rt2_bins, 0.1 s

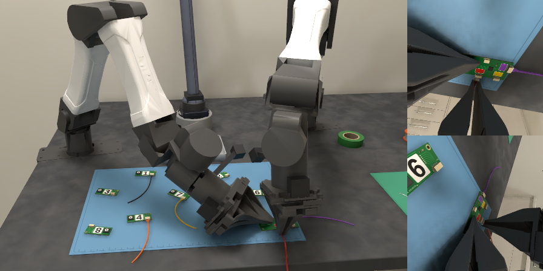R 431 45 10, 49 69 -54, 31 44 84, 0. L 469 55 14, 30 -3 -95, 10 99 0, 5. Camera 962 -200 461, -87 21 -44, 23 97 0

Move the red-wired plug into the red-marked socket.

0 128 128 128 128 128 128 255 128 128 129 128 128 128 255
